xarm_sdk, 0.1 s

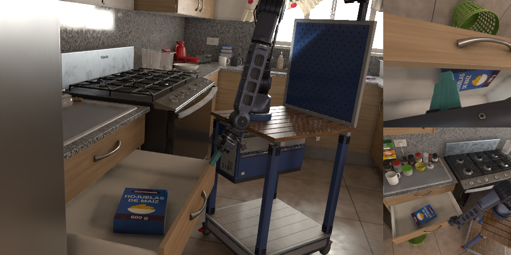R 654 263 758, 51 -7 -86, 27 96 8, 0. Camera 1530 1480 1338, -51 -82 -27, -86 51 7
arm.set_servo_cartesian([654.4, 263.0, 757.8, 174.6, 30.7, 161.3])
arm.set_gripper_position(0)

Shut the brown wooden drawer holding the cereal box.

arm.set_servo_cartesian([624.1, 283.1, 715.1, 179.6, 30.0, 164.5])
